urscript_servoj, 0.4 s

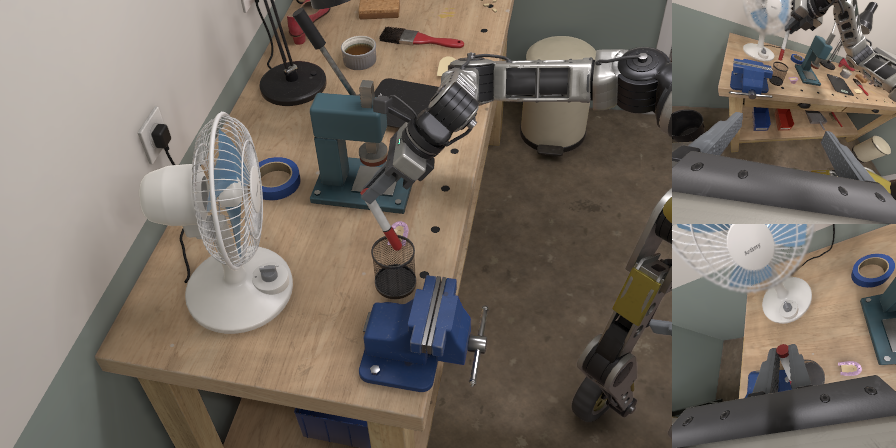R joints 78 57 -52 100 -133 102 -104, 542 -394 246, 55 -39 -74, -72 -67 -19, 14. L joints 45 47 -24 127 -81 69 -7, 379 72 240, 19 -87 -45, -95 -27 13, 110. Torso joints 412. Camera 1112 341 1147, -38 -58 -72, -76 64 -11
servoj([1.3628, 0.9965, -0.9027, 1.7538, -2.3299, 1.7870, -1.8074]) # right
rq_move(221) # right
servoj([0.7880, 0.8282, -0.4131, 2.2200, -1.4088, 1.1992, -0.1227]) # left
rq_move(0) # left
set_torso([0.412])

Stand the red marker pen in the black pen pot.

servoj([1.3471, 1.0497, -0.9665, 1.8630, -2.3986, 1.7041, -1.9798]) # right
rq_move(235) # right
